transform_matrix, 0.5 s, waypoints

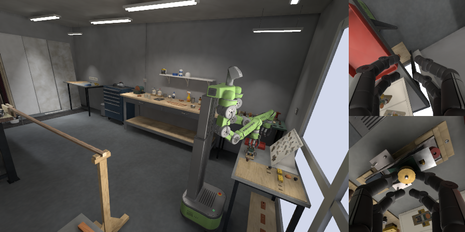R 351 138 65, 12 -7 -99, 50 86 0, 25, tips 18 -21 146, 18 21 146, -18 11 144, -18 -11 144. L 441 476 97, 0 0 -100, 54 84 0, 26, tips 18 21 146, 18 -21 147, -18 -21 147, -18 21 147. Base. Camera 278 -1432 766, -44 84 -32, 87 49 8
right matrix: -0.855 0.504 0.121 0.351 0.500 0.864 -0.067 0.138 -0.139 0.003 -0.990 0.065; gripper: 0.025; thumb: 0.018 -0.021 0.146; index: 0.018 0.021 0.146; middle: -0.018 0.011 0.144; ring: -0.018 -0.011 0.144
left matrix: -0.838 0.545 -0.003 0.441 0.545 0.838 -0.004 0.476 0.001 -0.005 -1.000 0.097; gripper: 0.026; thumb: 0.018 0.021 0.146; index: 0.018 -0.021 0.147; middle: -0.018 -0.021 0.147; ring: -0.018 0.021 0.147
base: 0.000 0.000 0.000

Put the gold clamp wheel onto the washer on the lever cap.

right matrix: -0.178 0.984 0.025 0.340 0.973 0.180 -0.143 0.129 -0.145 -0.001 -0.989 0.063; gripper: 0.010; thumb: 0.018 -0.014 0.144; index: 0.016 0.012 0.143; ring: -0.018 -0.012 0.144
left matrix: -0.839 0.545 -0.004 0.441 0.545 0.839 -0.003 0.476 0.002 -0.004 -1.000 0.097
